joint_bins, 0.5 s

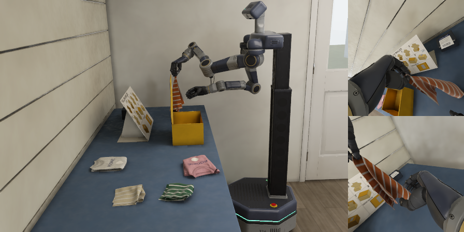R joints 106 19 -138 109 -46 -38 133, 508 -101 167, 71 59 -38, 66 -74 8, 33, tips 15 24 124, 21 71 125, 4 73 125, -13 73 122, -27 75 109. L joints -23 81 -55 49 4 -112 70, 597 -51 326, 10 27 -96, -85 -48 -23, 0, tips 15 -45 122, 22 -56 125, 4 -57 124, -12 -53 122, -27 -56 109. Torso joints 637. Base. Camera 260 2282 728, 15 -95 -29, -99 -14 -4

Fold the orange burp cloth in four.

118 120 124 119 104 112 168 90 128 128 128 128 128 128 128 128 128 128 128 128 128 128 128 127 129 129 125 128 129 129 0 128 128 128 128 128 128 128 128 128 128 128 128 128 128 128 129 128 128 128
